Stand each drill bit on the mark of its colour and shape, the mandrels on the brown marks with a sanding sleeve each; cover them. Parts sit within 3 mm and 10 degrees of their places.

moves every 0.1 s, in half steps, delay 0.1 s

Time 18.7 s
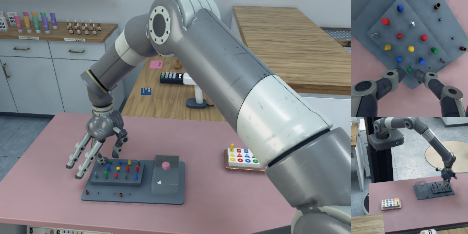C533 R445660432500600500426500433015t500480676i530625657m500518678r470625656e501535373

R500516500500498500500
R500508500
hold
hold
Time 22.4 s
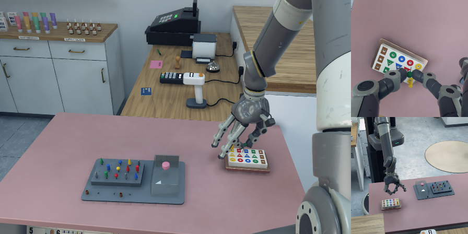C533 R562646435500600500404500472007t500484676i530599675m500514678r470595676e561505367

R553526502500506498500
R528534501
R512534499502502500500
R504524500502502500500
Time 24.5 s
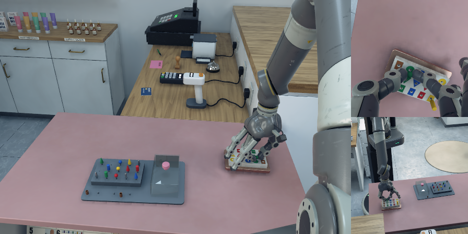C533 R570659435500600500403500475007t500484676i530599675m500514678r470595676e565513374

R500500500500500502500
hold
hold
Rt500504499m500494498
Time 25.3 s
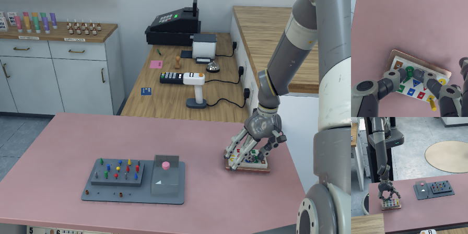C533 R570660435500600500403500475011t500482676i530599675m500516679r470595676e566513373

Rm500502500
Ri500509494r500511494
Ri500514491m500501499r500517491
R500492500i500515490r500517490
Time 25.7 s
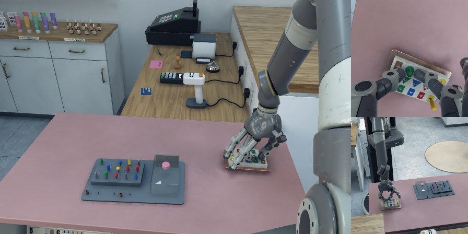C533 R570660435500600500403500475015t500480676i530606671m500518679r470604672e566513373

R500478500t500499500i500516489r500515490
R490464499500502500500i500512491r500513490
R473454497500508500500i500508493r500510492
R447462494500514500500r500507495
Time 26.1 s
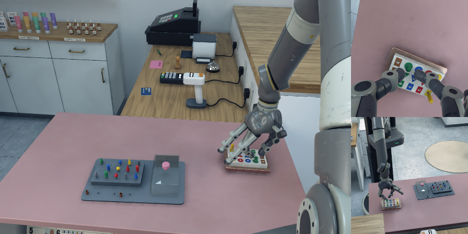C533 R567652435499600500403499478016t500479676i530622659m500519678r470621660e564508370

R418480491500520498500i500502498r500504497
R400494491498524498500
R394500492498524500500
R396500489500524500500e429498498
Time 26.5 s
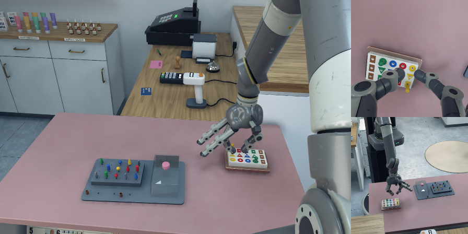C533 R547650433500600500400500494016t500479676i530624657m500519678r470625657e551506369

R398498489500524500500e429498494
R396498489500524500500e433500493
R396500491500524500500e435504493
R398500491500524500500e437506491
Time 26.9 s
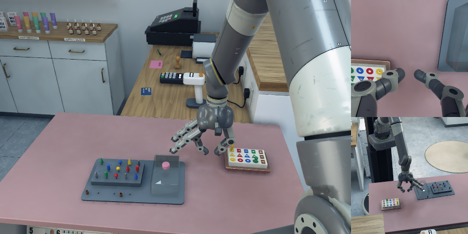C533 R524650431500600500401500513016t500479676i530624657m500519678r470625657e535505367

R396500489500524502500e436508489
R396500489500524502500e436510489
R396500489500524500500e438512489
R396500489500524500500e438514487
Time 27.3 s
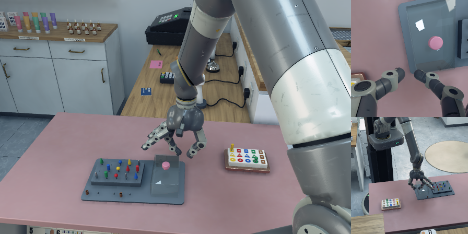C533 R501650428500600500405500532016t500479676i530624657m500519678r470625657e521508365

R396500489500524500500
R396500489500524500500
R398498491500522500500
R400500491500522502500
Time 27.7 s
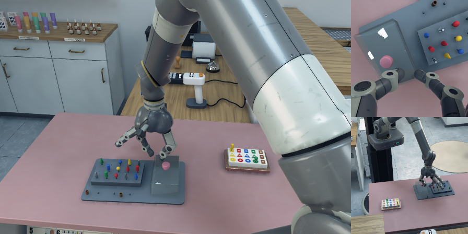C533 R479650426500600499413501549016t500479676i530624657m500519678r470625657e508512362

R406500490502522502500
R417502491500520500500
R425502492500516500500
R441506495500514502500
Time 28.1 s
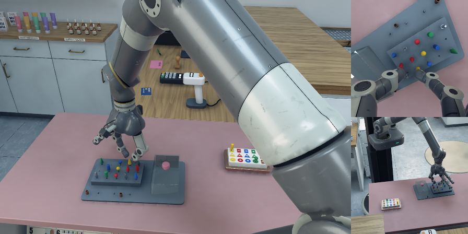C533 R460650424500600499422501562016t500479676i530624657m500519678r470625657e497518359

R455510497502510502500
R472514497502506500500
R488516497500502500500
R498512500
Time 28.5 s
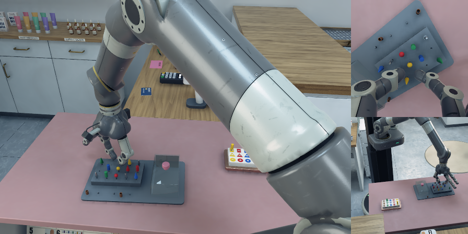C533 R453653424501600500425500566016t500479676i530624657m500519678r470625657e493522358

R502506502
hold
hold
hold
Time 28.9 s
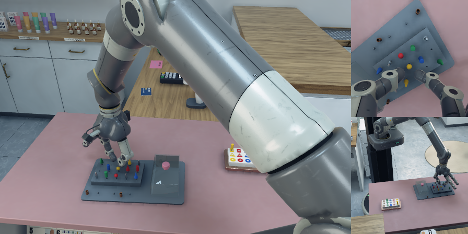C533 R453654424500600500425500566016t500479676i530624657m500519678r470625657e493522359

R502510498
R502522498
R500530498
R500530500
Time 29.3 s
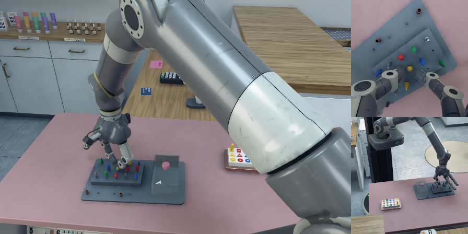C533 R453658424500600500425500566016t500479676i530624657m500519678r470625657e492525360

R500524500
R500516500
R500508500
hold
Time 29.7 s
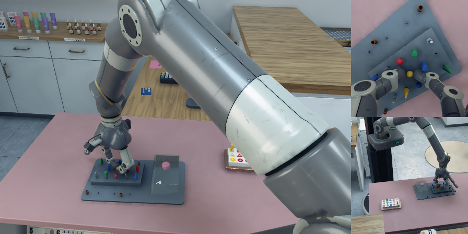C533 R453662424500600500425500566016t500479676i530624657m500519678r470625657e492527361

hold
Rt500504500m500496500
Rt500505500
Rt500505500m500496500
Rt500505500m500495500
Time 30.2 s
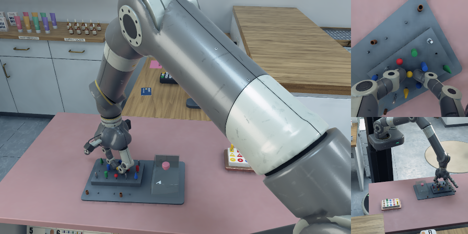C533 R453662424500600500425500566010t500483676i530624657m500516678r470625657e492527361

Rt500502499m500496499r500499501
Rt500504498i500495504m500492497r500496504
Rt500507496i500493506m500488494r500493506
Rt500507497i500492506m500489495r500493506
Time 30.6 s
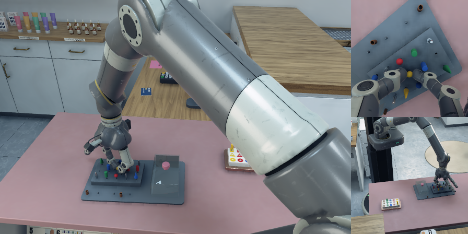C533 R453662424500600500425500566008t500484676i530621660m500514678r470621660e492527361

R500496500t500508497i500492506m500488495r500492506
R500484500i500492506m500489496r500492506
R502468500i500492505r500492506
R508448501i500492505r500492505
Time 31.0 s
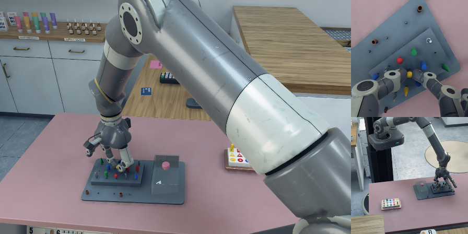C533 R453658424500600500425500566007t500484676i530611667m500514678r470612667e492525360

R520436502i500492505r500493504
R551442508i500492505
R582458511i500492505r500494503e542454493
R598476513i500492504r500493503e544462501
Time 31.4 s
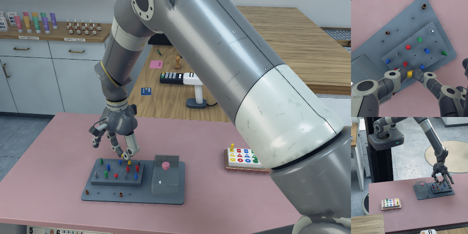C533 R463646425500600501425499566007t500484676i530601673m500514678r470604672e499514357

R600490513
R602498515r500494503
R604500515i500498501r500496502
R604500513
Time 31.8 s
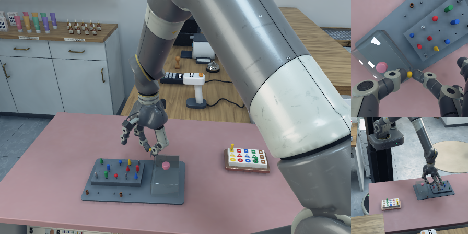C533 R486645428500600500425500566007t500484676i530596676m500514678r470596676e510509360

R602500513
R602500513
R604500515
R604500515
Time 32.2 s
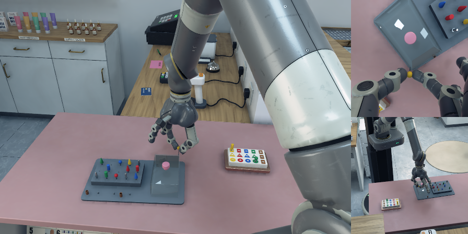C533 R509645431500600500425500566007t500484676i530595676m500514678r470595676e522505363

R604500513
R604500513
R602500513e546498511
R596500513e542502511
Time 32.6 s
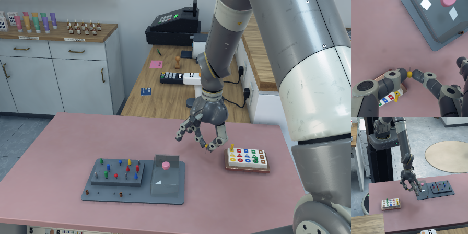C533 R532645434500600500425500566007t500484676i530595676m500514678r470595676e533504366

R590504512e542504513
R578514511e538510516
R561522509e530516519
R537532504e518520518
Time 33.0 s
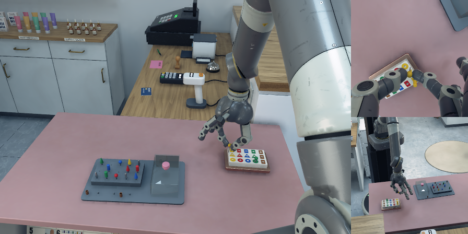C533 R549648436500600500425500566007t500484676i530595676m500514678r470595676e542507369

R516536500e508520517
R504528500e502516514
R500518500e499510508
R500508500e498504504
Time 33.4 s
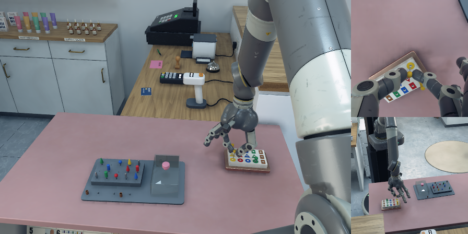C533 R551654436500600500425500566007t500484676i530595676m500514678r470595676e543510372

Re498502502
hold
hold
R500502500
R500504502
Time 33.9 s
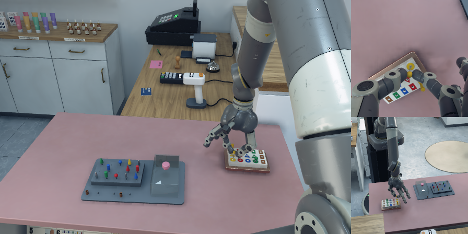C533 R551655436500600500425500566007t500484676i530595676m500514678r470595676e543510373

R498508502
R500510500
R500514500
R498514500
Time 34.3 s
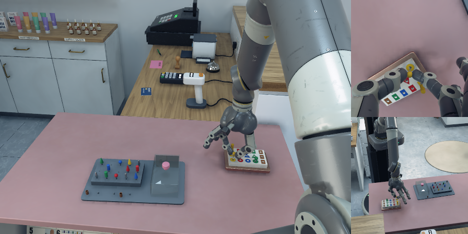C533 R551657436500600500425500566007t500484676i530595676m500514678r470595676e543512374

R498514500
R498512500
R500508500
hold
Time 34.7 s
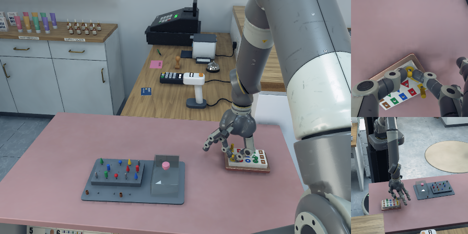C533 R550660437500600500425500566007t500484676i530595676m500514678r470595676e543514375

hold
hold
Rt500504499m500494498
Rt500501500m500499500
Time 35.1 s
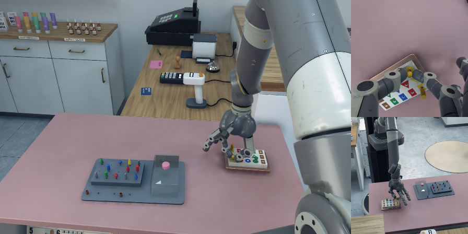C533 R550660437500600500425500566008t500484676i530595676m500514678r470595676e543514375

Rt500499500m500501500
Rt500497500m500503500
hold
hold
Ri500510495r500510495
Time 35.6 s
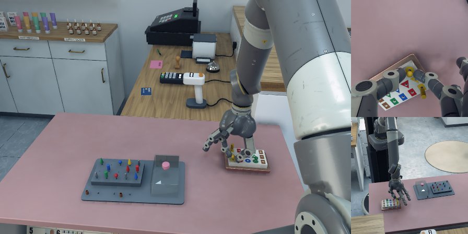C533 R550660437500600500425500566014t500481676i530595676m500518678r470595676e543514375

Rt500499500i500517491r500517491
R500492500i500519489r500517490
R500476500t500499500i500516489m500501500r500516489
R494458499i500511491r500513490
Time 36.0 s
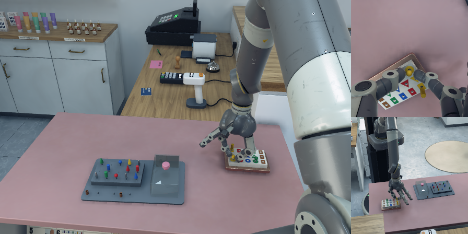C533 R550657437500600500425500566015t500480676i530615665m500518678r470614666e543512374

R481442496500500502500i500509492r500510492
R455444493i500506494r500506495
R422464487500500502500i500504497
R399484483i500502498
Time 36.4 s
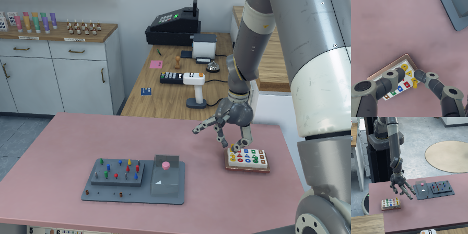C533 R541647435499600501425498566016t500480676i530624657m500519678r470624658e539505367

R393494482502500502500r500501499
R393498482
R395500481
R393500482500500502500i500501500
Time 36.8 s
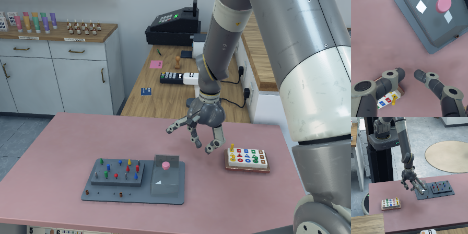C533 R517646431498600502425497566016t500480676i530624657m500519678r470624657e527504364

R393500482e446504482
R395500481502500502500e443506480
R395500481502500504500e450508481
R398500483
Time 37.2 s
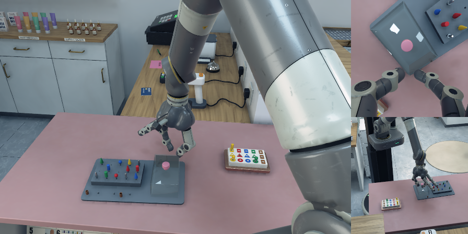C533 R494646427496600503425495566016t500480676i530625657m500519678r470624657e516505360

R403500483502500502500
R412504486
R424510486502498502500
R443520490
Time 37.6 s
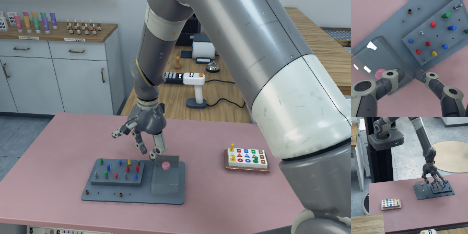C533 R474647424496600504425494566016t500480676i530625657m500519678r470624657e506509357

R465530494500500502500
R482530498
R494524499
R500512500
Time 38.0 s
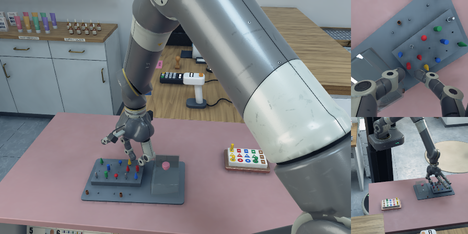C533 R469653423495600504425494566016t500480676i530625657m500519678r470624657e502513358

R502504500
hold
hold
R500508500
R500516500500500502500
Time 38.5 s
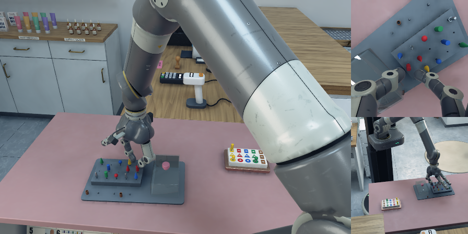C533 R469654423495600505425493566016t500480676i530625657m500519678r470625657e502514359

R500524500
R500524500
R500518500
R500512500
